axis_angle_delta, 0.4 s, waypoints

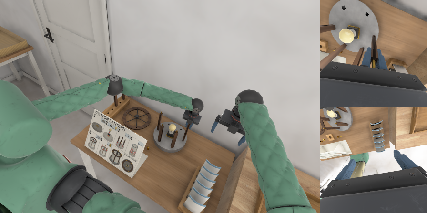R 569 -552 1350, 0 0 -100, 0 -100 0, 110. L 822 -353 985, 0 0 -100, 7 -100 0, 15. Base. Camera 2 -463 1981, 63 26 -73, 49 -86 11

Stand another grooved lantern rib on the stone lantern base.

right position: 0.0 0.0 0.0; rotation: -0.55 -0.82 0.17 0.1
left position: 0.0 0.0 -1.0; rotation: -0.52 0.28 -0.81 0.4; gripper: 0.0
base: 0.0 0.0 0.0
